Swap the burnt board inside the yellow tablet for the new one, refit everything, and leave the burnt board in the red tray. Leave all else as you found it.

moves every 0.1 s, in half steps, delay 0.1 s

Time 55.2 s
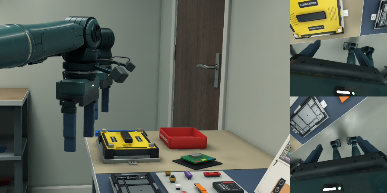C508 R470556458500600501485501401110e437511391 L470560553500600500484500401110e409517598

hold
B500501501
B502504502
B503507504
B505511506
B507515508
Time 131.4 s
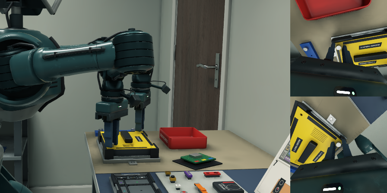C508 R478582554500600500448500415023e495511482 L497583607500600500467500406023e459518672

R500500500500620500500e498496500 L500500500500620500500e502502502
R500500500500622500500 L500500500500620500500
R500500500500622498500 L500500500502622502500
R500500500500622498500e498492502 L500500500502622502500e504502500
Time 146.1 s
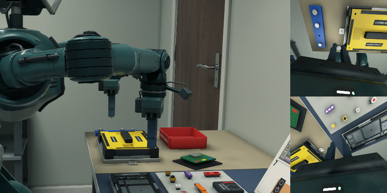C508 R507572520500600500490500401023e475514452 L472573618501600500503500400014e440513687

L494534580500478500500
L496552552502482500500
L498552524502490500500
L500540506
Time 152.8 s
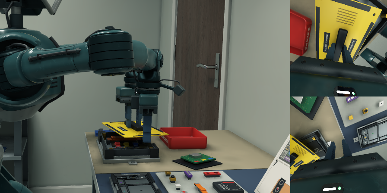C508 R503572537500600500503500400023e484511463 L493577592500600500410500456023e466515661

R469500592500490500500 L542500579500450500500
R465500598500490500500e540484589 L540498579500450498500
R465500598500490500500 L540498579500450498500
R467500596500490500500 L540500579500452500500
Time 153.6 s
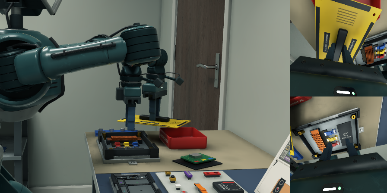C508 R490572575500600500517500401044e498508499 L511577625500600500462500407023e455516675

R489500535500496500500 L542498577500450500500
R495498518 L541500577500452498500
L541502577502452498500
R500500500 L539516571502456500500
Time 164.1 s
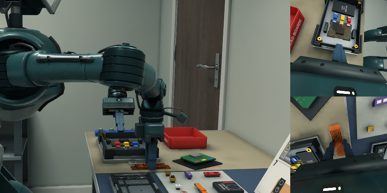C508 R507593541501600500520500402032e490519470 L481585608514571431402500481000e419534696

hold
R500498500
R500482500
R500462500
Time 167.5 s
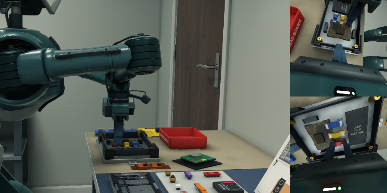C508 R481587579500600500519500402028e500514508 L481585608514571431402500481000e419534696

hold
R500500498500500500480
hold
hold
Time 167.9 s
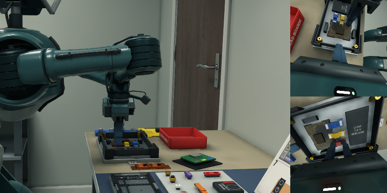C508 R481587579500600500519500402019e500514508 L481585608514571431402500481000e419534696

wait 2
R502498500
R502496500
R502494500
R502490500
R502488498
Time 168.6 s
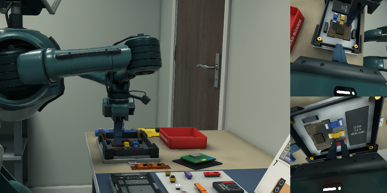C508 R481587579500600500519500402015e500514509 L481585608514571431402500481000e419534696

R502492498
R502490498
R502490498
R502494498
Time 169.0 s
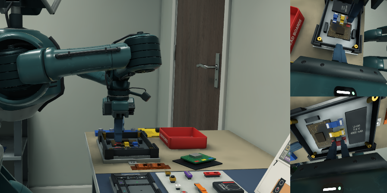C508 R481584579500600500519500402015e500513508 L481585608514571431402500481000e419534696

hold
hold
R508486499
R518472499
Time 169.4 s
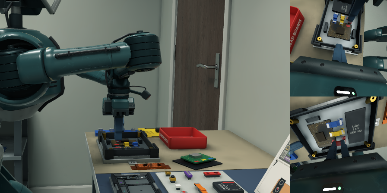C508 R481583579501600500520500402015e499512508 L481585608514571431402500481000e419534696

R540470499
R564482497
R586492496
R596498497e501506492
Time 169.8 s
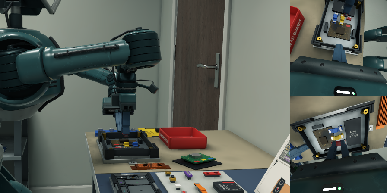C508 R489578579500600500520500402015e499510505 L481585608514571431402500481000e419534696

R600502497e500504498
R601506495
R596516497
R586530496
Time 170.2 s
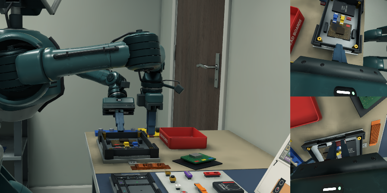C508 R509577578500600500519500402015e499512505 L481585608514571431402500481000e419534696

R556548498
R526558498
R506552500
R502538500
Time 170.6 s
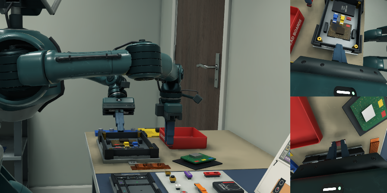C508 R522586578500600500519500402015e500518507 L481585608514571431402500481000e419534696

R500526500
R502516498
hold
hold
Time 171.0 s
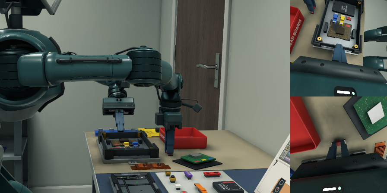C508 R522592578501600500520500402015e500521508 L481585608514571431402500481000e419534696

R502502500
hold
hold
hold
R500502498500500500512
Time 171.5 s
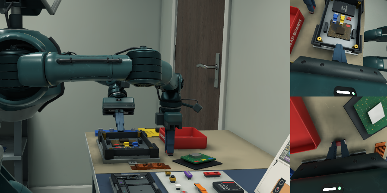C508 R522592578501600500520500402015e500521508 L481585608514571431402500481000e419534696

hold
hold
hold
R502500498
R502490498
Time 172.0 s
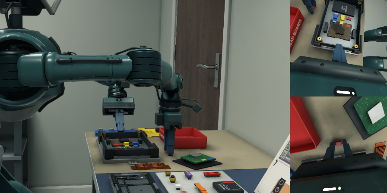C508 R522592578501600500520500402027e500521508 L481585608514571431402500481000e419534696

R500474498
R494454500
R484438501
R458444503
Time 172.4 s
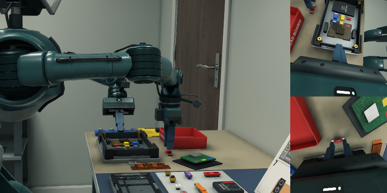C508 R521586578501600500519500402027e500518507 L481585608514571431402500481000e419534696

R427462505
R409482505
R405494505
R414500504
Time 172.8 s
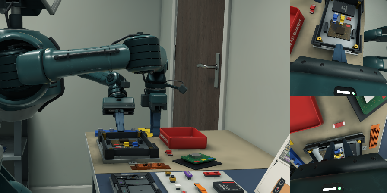C508 R507577579501600500520500402027e499513505 L481585608514571431402500481000e419534696

R425502505e497486508
R444504504
R460506501
R478506500
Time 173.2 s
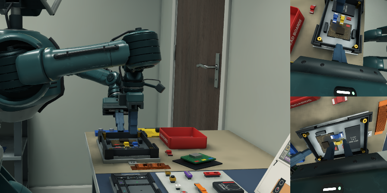C508 R491578580501600500519500402027e499510506 L481585608514571431402500481000e419534696

hold
R500502500
hold
hold
R502512498
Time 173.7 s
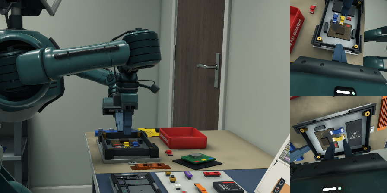C508 R488578580501600500520500402027e499510507 L481585608514571431402500481000e419534696

R500528500502500502500
R500538500
R500536500
R502526500
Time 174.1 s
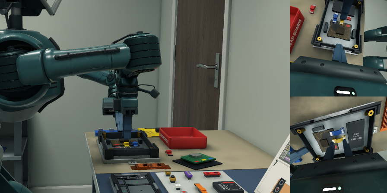C508 R488583580500600500520500402027e499513507 L481585608514571431402500481000e419534696

R502518498
hold
hold
R502500500500500500480
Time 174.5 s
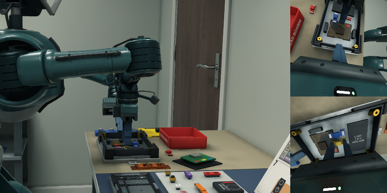C508 R488587580500600500520500402027e500515508 L481585608514571431402500481000e419534696

hold
hold
hold
hold
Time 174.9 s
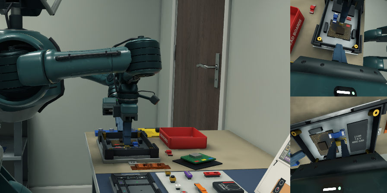C508 R488587580500600500519500402015e500515508 L481585608514571431402500481000e419534696

hold
R500498500
R502496500
R502492500
R502488500
R500492498
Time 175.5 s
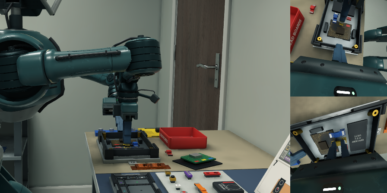C508 R488585580500600500520500402015e500515508 L481585608514571431402500481000e419534696

R500492496
R502490498
R502492498
hold
